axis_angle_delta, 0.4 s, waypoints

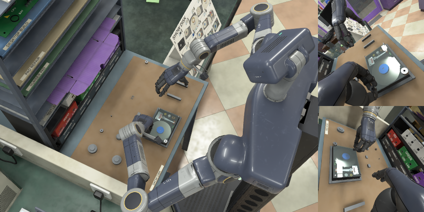R 398 -151 985, 0 0 -100, 64 76 0, 96, tips 15 -18 120, 21 111 122, 4 112 122, -12 113 119, -28 108 99. L 423 68 931, 0 0 -100, -7 100 0, 7, tips 15 -35 125, 24 -57 125, 6 -57 126, -10 -40 65, -21 -39 58. Base. Camera 129 654 2359, 18 -45 -88, -91 -42 3

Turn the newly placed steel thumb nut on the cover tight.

right position: 0.0 0.0 0.0; thumb: 0.0 0.0 0.0; index: 0.0 0.4 -0.2; middle: 0.0 0.0 0.0; little: -0.1 0.2 -0.1
left position: 0.1 0.0 0.1; rotation: 0.00 0.00 -1.00 36.4; gripper: 0.0; thumb: 0.1 -1.1 -0.4; index: -0.1 0.4 -0.1; middle: 0.0 0.6 -0.3; ring: 0.0 0.0 -0.5; little: 0.1 0.0 -0.3
base: 0.0 0.0 0.0
